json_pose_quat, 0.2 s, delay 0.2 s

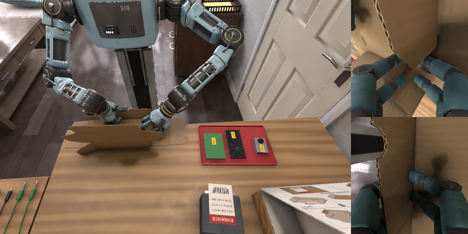R 369 -64 819, -39 9 -92, 92 -1 -39, 0, tips 19 -7 129, 19 7 128, -19 7 129, -19 -7 130. L 478 85 834, 19 -63 -75, 16 78 -61, 14, tips 19 15 131, 19 -15 131, -19 -13 130, -19 15 131. Base. Camera 893 173 1478, -61 5 -79, 8 100 0
{"right": {"position": [0.369, -0.064, 0.819], "rotation": [0.169, -0.702, -0.683, 0.110], "gripper": 0.000, "thumb": [0.019, -0.007, 0.129], "index": [0.019, 0.007, 0.128], "middle": [-0.019, 0.007, 0.129], "ring": [-0.019, -0.007, 0.130]}, "left": {"position": [0.478, 0.085, 0.834], "rotation": [0.118, 0.045, 0.935, -0.331], "gripper": 0.014, "thumb": [0.019, 0.015, 0.131], "index": [0.019, -0.015, 0.131], "middle": [-0.019, -0.013, 0.130], "ring": [-0.019, 0.015, 0.131]}, "base": [0.000, 0.000, 0.000]}

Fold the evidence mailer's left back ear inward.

{"right": {"position": [0.369, -0.064, 0.817], "rotation": [0.172, -0.701, -0.683, 0.110], "thumb": [0.019, 0.009, 0.120], "index": [0.018, -0.018, 0.113], "middle": [-0.020, -0.015, 0.117], "ring": [-0.020, 0.022, 0.111]}, "left": {"position": [0.488, 0.071, 0.835], "rotation": [0.144, 0.054, 0.932, -0.329], "gripper": 0.015, "index": [0.019, -0.015, 0.130], "middle": [-0.019, -0.017, 0.131]}}
